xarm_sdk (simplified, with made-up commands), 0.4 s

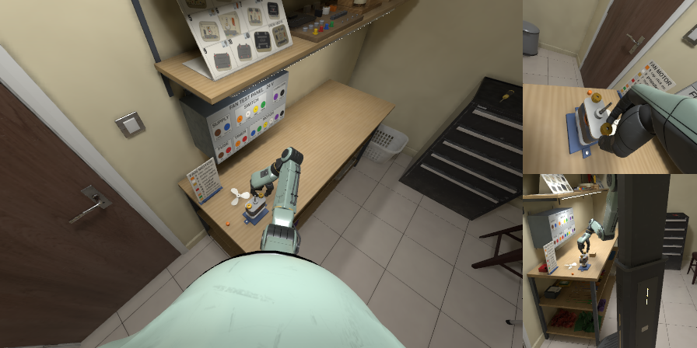R 618 52 140, 0 1 -100, -13 99 1, 14, tips 20 32 149, 21 78 150, 8 52 89, -13 49 80. Base. Head 5 52. Camera 107 6 956, 61 5 -79, 9 -100 0
arm.set_servo_cartesian([617.5, 52.1, 139.7, 179.7, 0.0, -172.3])
arm.set_gripper_position(105)
arm.move_thumb(19.8, 31.6, 148.8)
arm.move_index(20.5, 77.5, 149.6)
arm.move_middle(8.0, 52.3, 89.2)
arm.move_ring(-13.3, 48.7, 79.9)
base.move(0.0, 0.0, 0.0)
head.move(5.0, 52.0)

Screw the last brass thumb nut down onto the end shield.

arm.set_servo_cartesian([616.5, 52.2, 141.1, 179.9, 0.2, -171.9])
arm.set_gripper_position(98)
arm.move_thumb(19.8, 33.6, 148.8)
arm.move_index(20.4, 77.1, 149.8)
arm.move_middle(7.9, 52.4, 88.5)
arm.move_ring(-13.2, 48.7, 80.0)
head.move(5.1, 52.0)
